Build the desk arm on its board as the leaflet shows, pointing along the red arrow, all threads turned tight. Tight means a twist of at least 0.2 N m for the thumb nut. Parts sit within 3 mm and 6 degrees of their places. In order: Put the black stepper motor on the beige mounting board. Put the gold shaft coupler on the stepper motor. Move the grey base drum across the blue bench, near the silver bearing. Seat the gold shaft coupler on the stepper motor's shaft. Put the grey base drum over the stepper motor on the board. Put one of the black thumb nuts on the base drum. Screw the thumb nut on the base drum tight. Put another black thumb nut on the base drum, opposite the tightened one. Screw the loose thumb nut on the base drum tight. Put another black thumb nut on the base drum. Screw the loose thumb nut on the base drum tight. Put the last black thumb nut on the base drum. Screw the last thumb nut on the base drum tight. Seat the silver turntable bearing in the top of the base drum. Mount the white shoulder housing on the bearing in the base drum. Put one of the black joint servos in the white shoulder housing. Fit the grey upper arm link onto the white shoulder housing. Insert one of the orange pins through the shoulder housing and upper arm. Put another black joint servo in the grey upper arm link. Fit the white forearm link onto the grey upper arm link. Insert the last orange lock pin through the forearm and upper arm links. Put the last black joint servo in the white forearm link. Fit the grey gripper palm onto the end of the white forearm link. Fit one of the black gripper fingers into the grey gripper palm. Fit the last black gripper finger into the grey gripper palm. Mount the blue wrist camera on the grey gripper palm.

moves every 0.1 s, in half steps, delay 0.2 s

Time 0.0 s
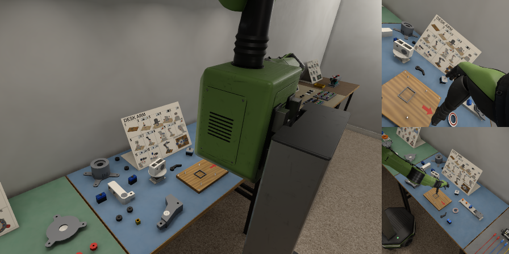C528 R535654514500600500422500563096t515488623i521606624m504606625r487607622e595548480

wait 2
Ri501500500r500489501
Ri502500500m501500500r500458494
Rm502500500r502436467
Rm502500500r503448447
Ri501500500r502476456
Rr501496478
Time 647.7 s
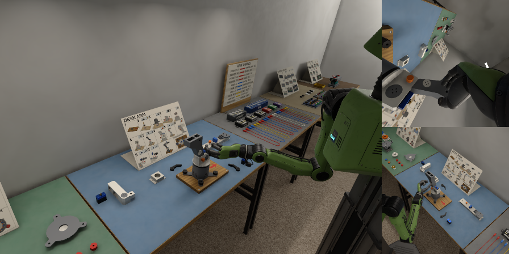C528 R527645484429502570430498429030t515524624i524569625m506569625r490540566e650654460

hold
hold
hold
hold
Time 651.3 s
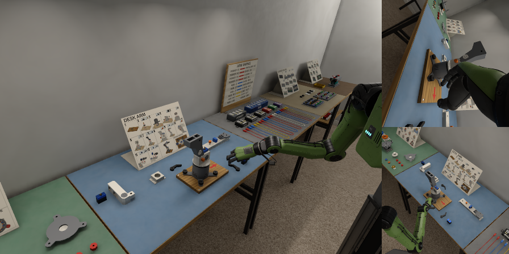C528 R563677500473578556405487471038t515520624i524573625m506573625r490540566e672641480

R545518573475560490500
R545508573478560493500
R545502575482562497500
R545496575486564499500
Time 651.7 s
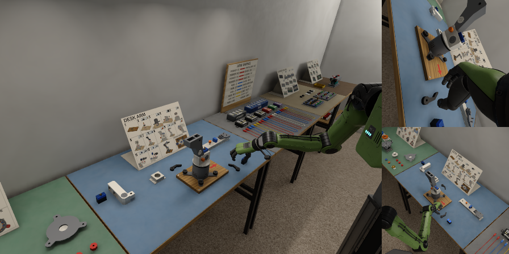C528 R575683515503591540402496518038t515520624i524573625m506573625r490540566e671637489

R545494573490564501500
R540488567494558504500
R536486559498550504500
R522488538500530502500
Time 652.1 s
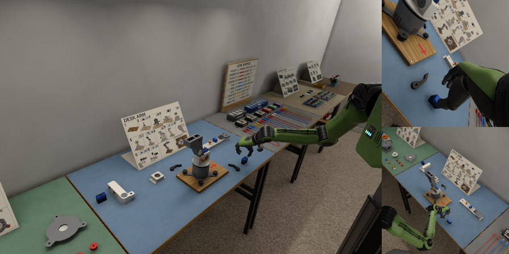C528 R584683529518595527419499559038t515520624i524573625m506573625r490540566e670632497

R509494515500512500500
R502498502500502500500
R500498500
hold
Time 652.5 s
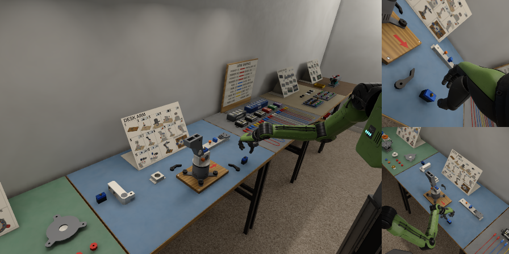C528 R588682536521595522432498573038t515520624i524573625m506573625r490540566e669629501

hold
hold
R500524502498498502500
R500548504496494502500
R502560504494492502500
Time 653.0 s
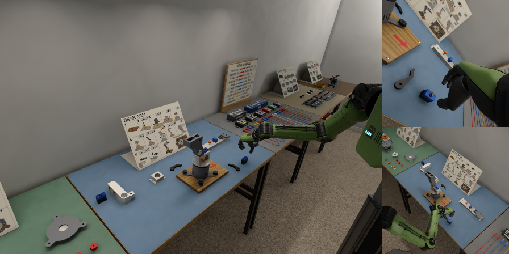C528 R588682536521595522431498573038t515520624i524573625m506573625r490540566e669629501

R502556502496494504500
R502546500496496504500
R502532500498496502500
R500516500
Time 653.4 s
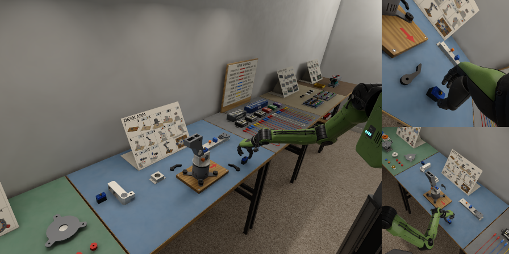C528 R588693536519596519428500570038t515520624i524573625m506573625r490540566e669631498

hold
R500502498500500500500
R500500498
hold
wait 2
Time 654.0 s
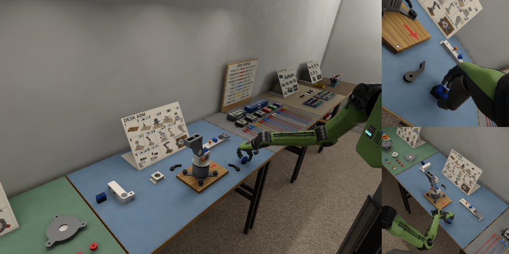C528 R589697536518597519427500569038t515520624i524573625m506573625r490540566e669632497

hold
hold
R500500502
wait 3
Rt500506500i500495500m500496500
hold
Rt500506500i500494500m500496500
Rt500505500i500494500m500496500
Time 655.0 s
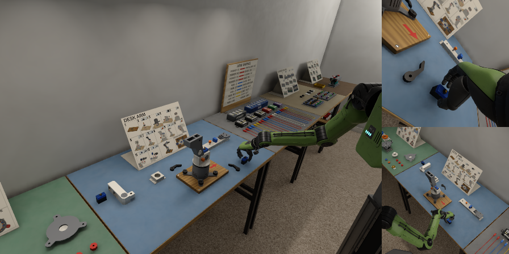C528 R589697537518597519427500569036t515521624i524573625m506572625r490540566e669632497

Rt500504500i500494500m500496500
Rt500504500i500494500m500496500
Rt500504500i500494500m500496500
Rt500504500i500494500m500496500
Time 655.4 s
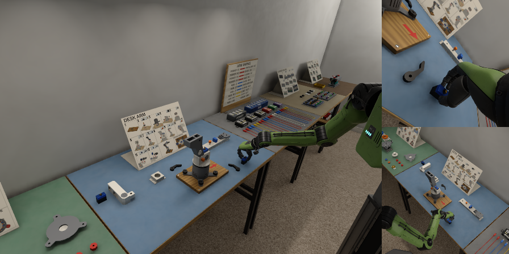C528 R589697537518597519427500569022t515528624i524565626m506567625r490540566e669632497

Rt500499500i499499500m500496501
Rm500495500
R500500500t501507498i499495498m500499499
Rt501516496i499491498m500497498r500500498
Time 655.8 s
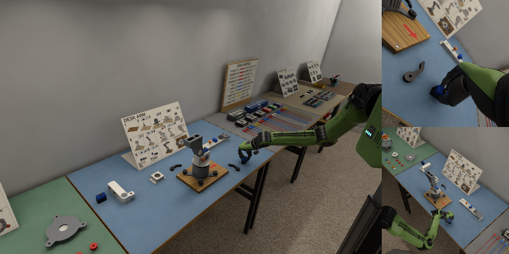C528 R588696537518597519427500569018t515529625i524561626m506563626r490540566e669632497

Rt502523493i499488497m500494497r500500497
Rt502523493i498488496m500492496
Ri498487495m500491496r500500497
Rt503521493m499491496r500500497
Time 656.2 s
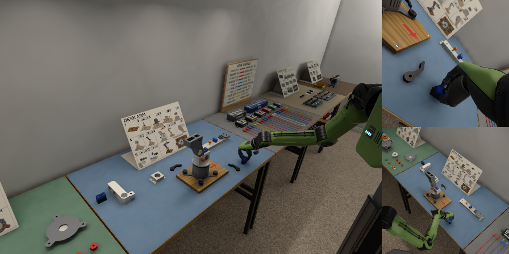C528 R588696537518597519427500569015t514531624i524560626m506562625r490540565e669632497

hold
Rr500500497
hold
R498490502500502500500t504522493r500501497
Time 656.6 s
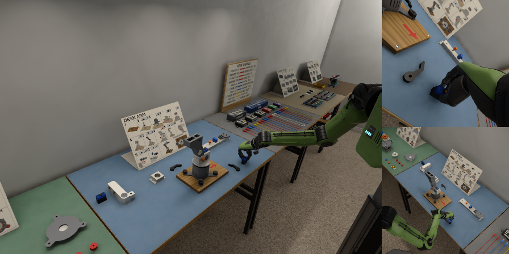C528 R588696537518597519427500569015t514531625i525559626m506562625r490540561e669632497

R496472506502506500500
R487454519504510500500
R477444537506514498500t505522493r500501498
R468434552508518499500
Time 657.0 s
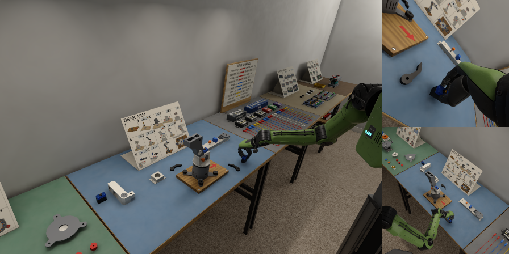C528 R588693537518596520429499571015t514531625i525559626m506562625r490541558e669631498

R466424560508522497500
R468416564508524499500r500501499
R474410562508524499500
R480406561506526498500
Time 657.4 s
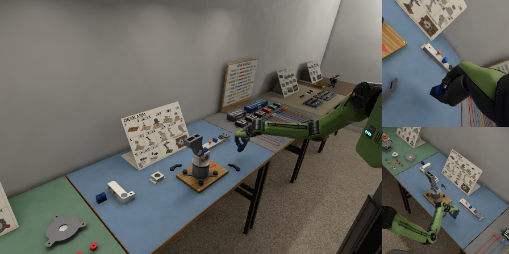C528 R582679548523595522439496579015t515531625i525560626m506562625r490542556e660628502

R484404557504528500500
R488402553504528500500
R495400550502528500500
R503396548500530502500
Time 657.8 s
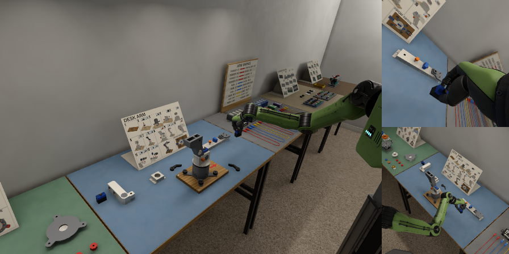C528 R578660560527594520455493589015t515531625i525560626m506562625r490543555e649621508

R507394545500530502500
R513394539498530504500
R518398531496530504500
R522406526494530504500i496486495
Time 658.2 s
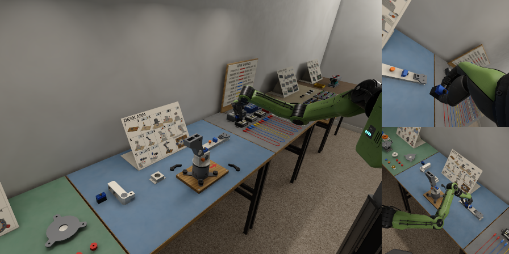C528 R578639570529595514475493597015t515531625i525560626m506562625r490543555e639612513

R523420520494526504500
R519444513496518504500
R510474505
hold
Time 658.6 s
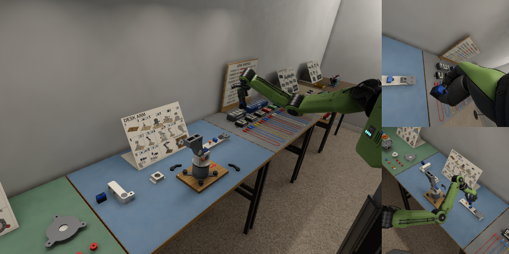C528 R582621574528596505495497600015t515531625i523560626m506561625r490543555e633602518

hold
hold
hold
hold
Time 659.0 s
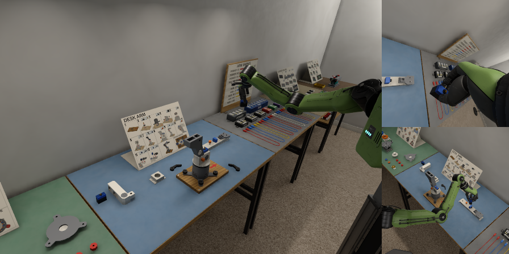C528 R582620575528596504496497600015t515531625i523560626m506561625r490543555e633600518

R502500498
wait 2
R500498498500500500500
hold
B500500503
B499500512
Rt502521493m500493497 B498500525
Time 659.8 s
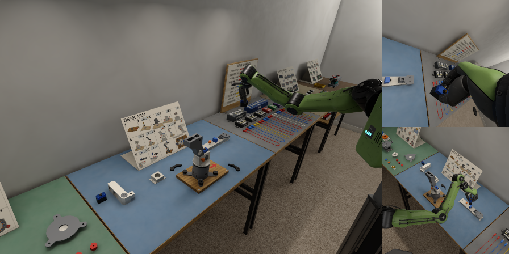C528 R583620574528596504496497600015t515531625i523560626m506561625r490543555e633600518

B497500539
R496498496 B497500551
B496500562
B496500570
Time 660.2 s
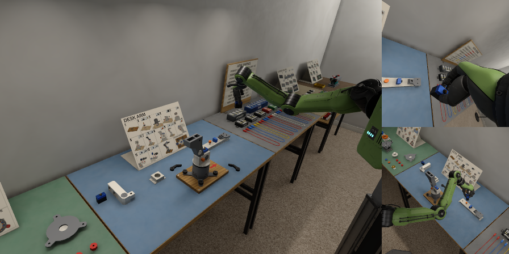C528 R570620567527596506489497599015t515531625i523560626m506561625r490543555e627600515

R500500498 B495500576
B495500580
B494500582
R500498498 B494500581
